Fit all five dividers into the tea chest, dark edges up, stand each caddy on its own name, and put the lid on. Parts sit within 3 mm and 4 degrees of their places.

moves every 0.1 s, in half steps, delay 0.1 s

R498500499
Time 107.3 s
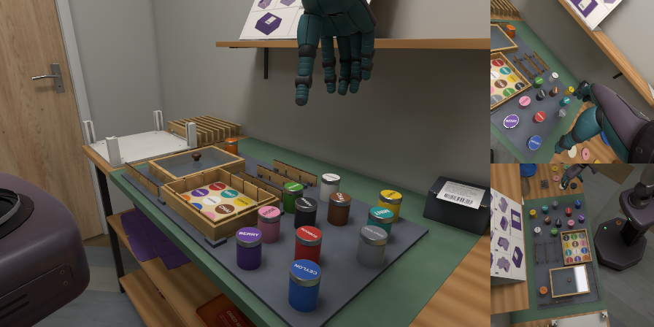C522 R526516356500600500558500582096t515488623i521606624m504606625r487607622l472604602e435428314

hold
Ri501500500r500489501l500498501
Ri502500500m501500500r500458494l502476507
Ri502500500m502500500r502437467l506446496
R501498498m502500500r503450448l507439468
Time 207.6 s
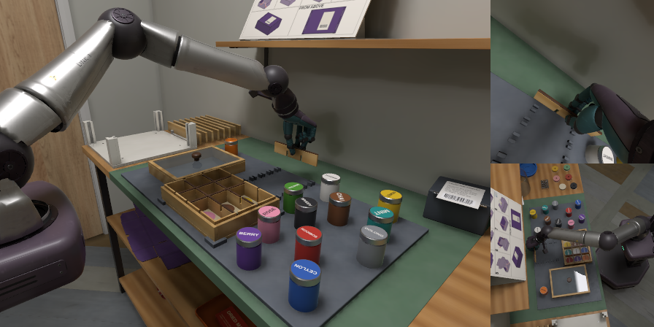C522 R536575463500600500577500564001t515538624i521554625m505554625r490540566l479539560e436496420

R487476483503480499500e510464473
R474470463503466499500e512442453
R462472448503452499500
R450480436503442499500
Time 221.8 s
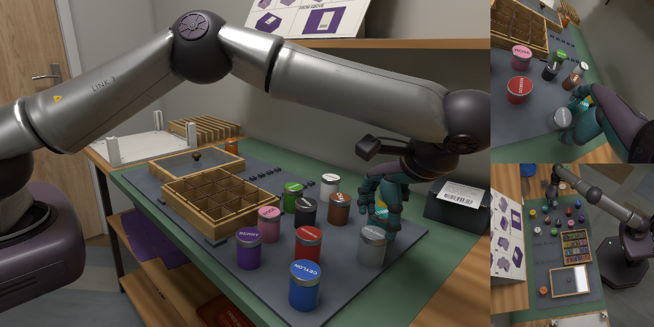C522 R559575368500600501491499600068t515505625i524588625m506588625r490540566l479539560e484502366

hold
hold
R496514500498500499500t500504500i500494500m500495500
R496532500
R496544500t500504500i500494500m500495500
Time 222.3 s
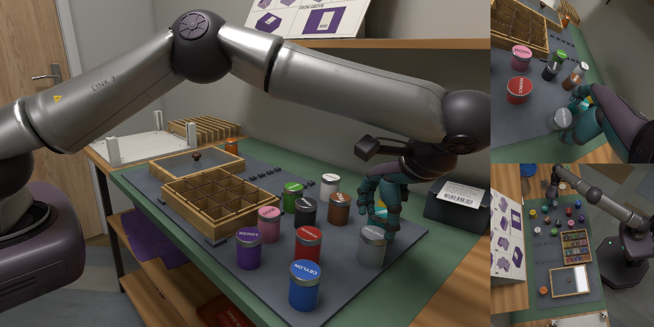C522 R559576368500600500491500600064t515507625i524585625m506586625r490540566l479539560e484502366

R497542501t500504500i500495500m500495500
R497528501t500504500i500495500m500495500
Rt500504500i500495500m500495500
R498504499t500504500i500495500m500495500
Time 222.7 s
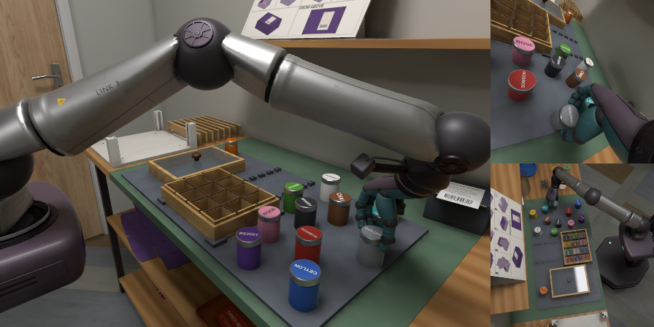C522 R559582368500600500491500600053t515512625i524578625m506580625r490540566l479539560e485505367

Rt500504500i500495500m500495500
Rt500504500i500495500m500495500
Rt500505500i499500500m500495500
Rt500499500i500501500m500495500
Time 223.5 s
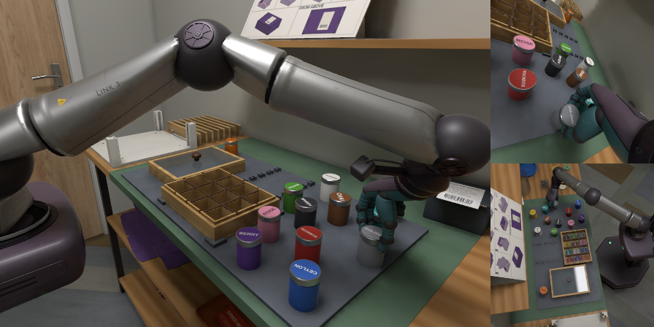C522 R559582368500600500491500600042t515516625i524574626m506572626r490540565l478539559e486505367

R497498501t501516497i499491498m500492497r500500497l501501497
R497488501m500492498r500500497
R497468501r500500497l500500498
R492438502500502500500r500500497l500500498
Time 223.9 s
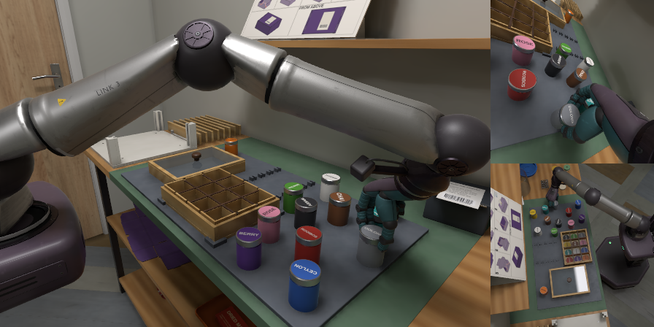C522 R559582368500600500491500600041t515517624i524573625m506572625r490540562l479540555e485505367

R481408505
R454396514500504500500r500501497l500501498
R418400527500508500500
R384424539500512500500r500501498l500501498
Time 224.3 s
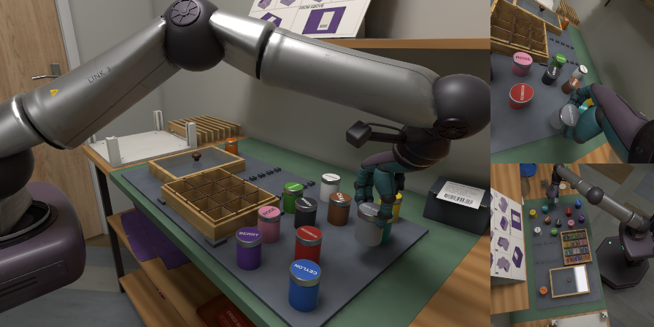C522 R555569369500600500493500600041t515517624i524573625m506571625r490540558l478541553e482498368

R360454548500512500500e381382556
R347478549499512502500
R344492552499512502500r500501499l500501499
R342498551501514503500
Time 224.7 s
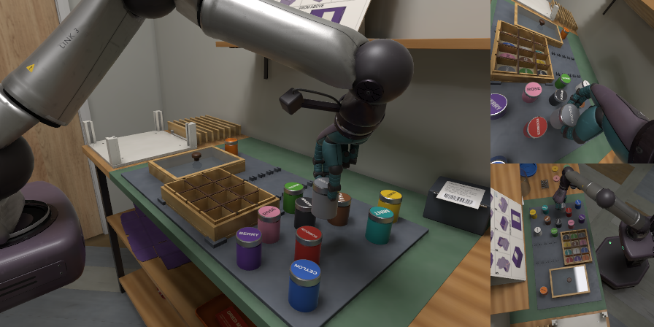C522 R534561376501600500500500600041t515517624i524573625m506571625r490541557l478541552e464480377

R341498552502514501500
R342500551502512501500r499502499
R342500551499508502500
R351508547499506502500
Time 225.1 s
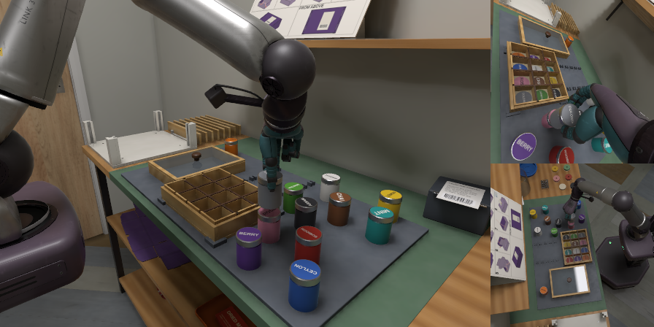C522 R509561385501600500507500600041t515517624i524573625m506571625r490543556l478542551e442465380

R365518544
R395528534
R428534521
R460530511
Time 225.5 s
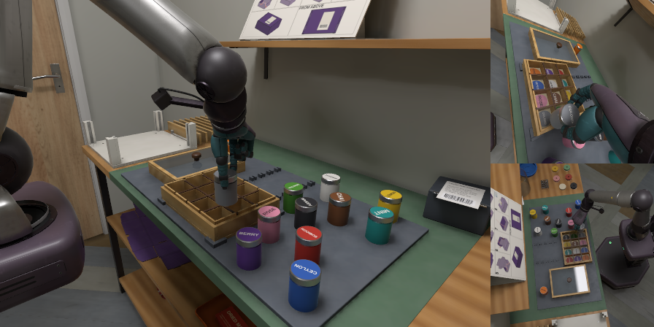C522 R489564391500600500509500600041t515517624i524573625m506571625r490543556l478542551e424457373

hold
hold
hold
hold
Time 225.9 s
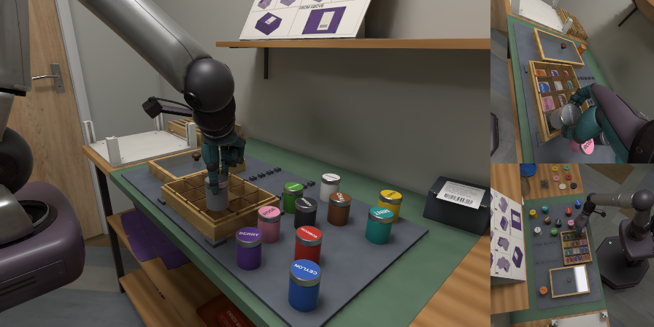C522 R486567392500600500509500600041t515517624i524573625m506571625r490543556l478542551e422457372

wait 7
R499500497
hold
hold
hold
R501510498
R501524498499498502500
R501542498
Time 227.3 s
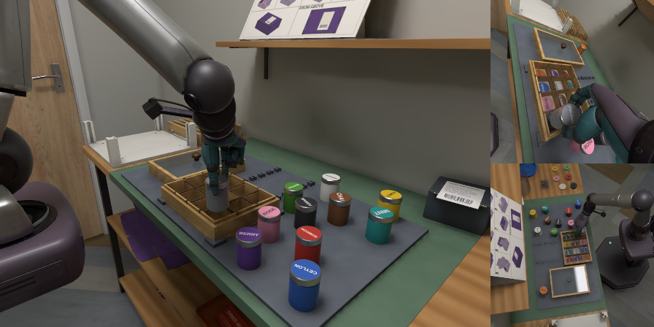C522 R486568392500600500509500600041t515517624i524573625m506571625r490543556l478542551e423457373

R500552500
R500554500
R498550499
R498542499
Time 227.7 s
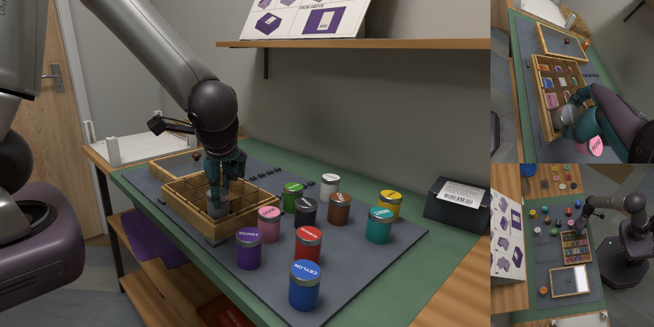C522 R486576393499600499508501600041t515517624i524573625m506571625r490543556l478542551e429460378

R499530497
R499518497
hold
hold
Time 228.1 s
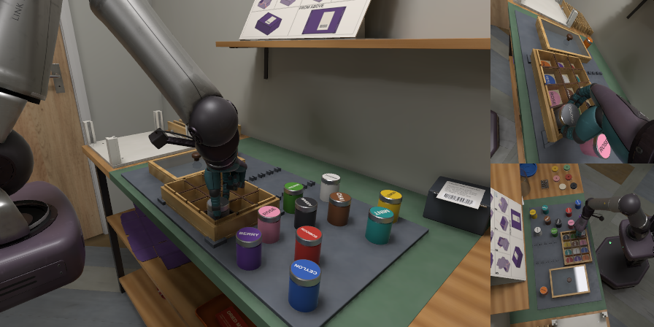C522 R486581393499600499508501600041t515517624i524573625m506571625r490543556l478542551e433462381

hold
R499498497
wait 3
R498500499t500513498i499493499m500494498
Rt500506500i500497500m500497500
R498502499t500499500i500501500m500501500
Rt500497500i500503500m500503500
Rt500496500i500505500m500505500
Rt501487500i500514500m500517500r500498504l501498502
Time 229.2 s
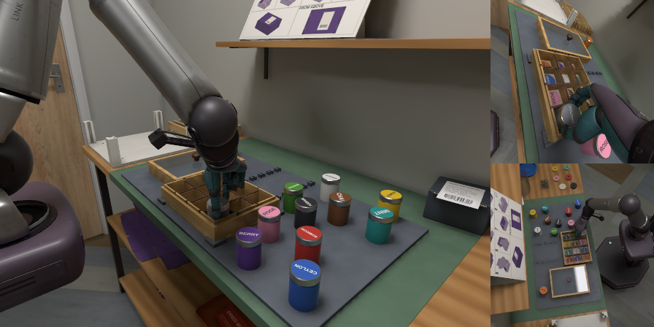C522 R486581393499600499508501600044t514515624i524575625m506573625r490543556l478542551e434462381

Rt501491500m500514500r500499503l500499502
Rr500498507l500499504
Rr500500504l500499503
Rr500500504l501498504
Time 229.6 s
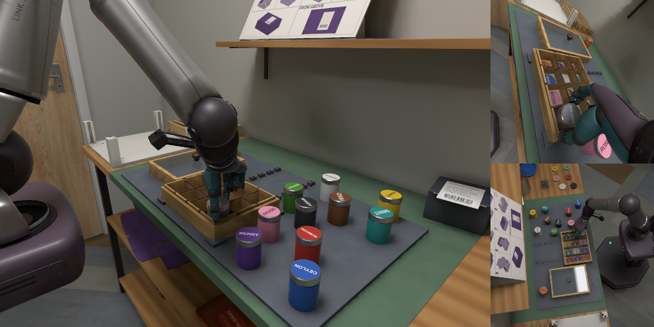C522 R486581393499600499508501600068t515505624i524588625m506588626r490542560l478541553e434463381

Rr500500502l501499503
Rt500501500r500500502l501499504
R499498497r500500502l500500502
R502486497l500500502
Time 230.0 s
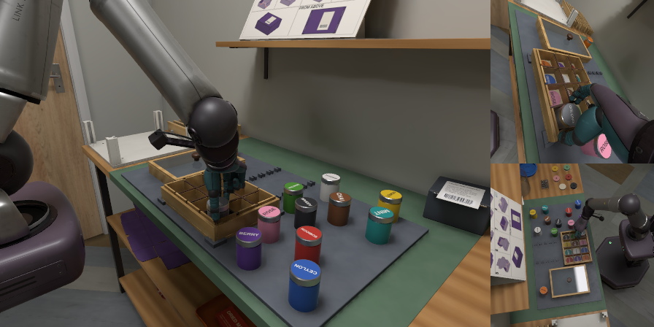C522 R486581393499600499508501600069t515505624i524588625m506588625r490541564l479539558e434463381

R507470497r500499501
R526452492
R548442487
R580450477
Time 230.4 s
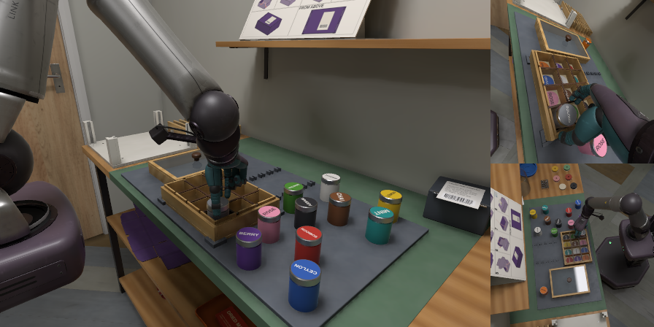C522 R487578392499600499508501600068t515505624i524588625m506588625r490541566l478539560e432461380

R606468469500502500500
R613490466
R603506470
R577518477501500498500
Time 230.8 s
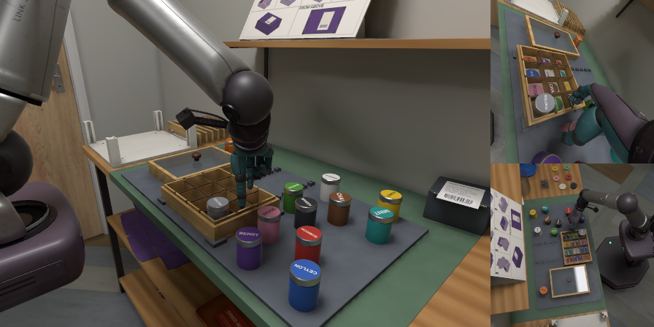C522 R502571388499600499509501600068t515505624i524588625m506588625r490540566l478539560e439464381

R550522484
R525520490
hold
R504504498
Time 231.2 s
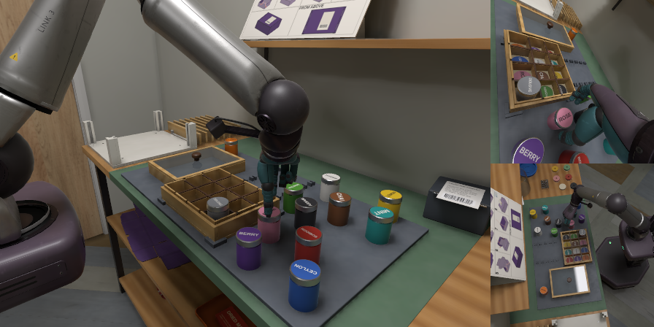C522 R512575385499600499509501600068t515505624i524588625m506588625r490540566l478539560e448470383

hold
hold
hold
R500514500t500505500i500495500m500495500
R500530500
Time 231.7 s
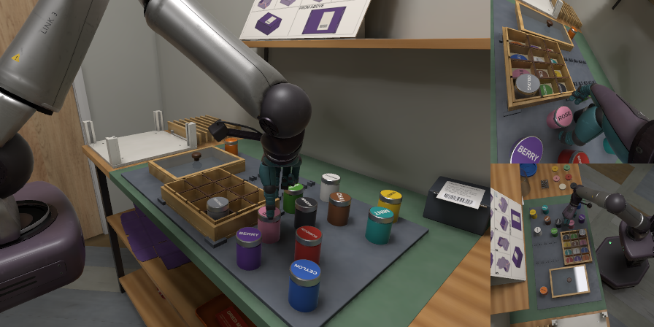C522 R513575385500600499509501600068t515505624i524588625m506588625r490540566l478539560e449471383

R500542500t500505500i500495500m500495500
R500540500502500501500t499505500i500495500m500495500
R500528500i500495500m500495500
Rt500504500i500495500m500495500
